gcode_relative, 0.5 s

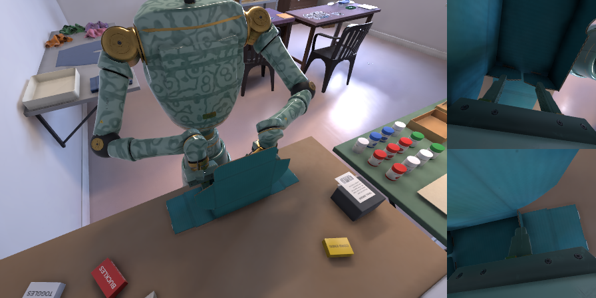R 435 -120 77, 46 2 -89, 1 -100 -1, 0. L 412 115 79, -1 1 -100, -100 -3 1, 62. Base. Camera 811 -208 723, -64 26 -72, 39 92 -2

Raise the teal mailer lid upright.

T1 G91 G1 X-1.2 Y-10.6 Z17.0 A-0.1 B3.1 C0.0 S0.0
T2 G91 G1 X-0.1 Y-0.3 Z-1.4 A0.0 B0.0 C0.0 S62.5
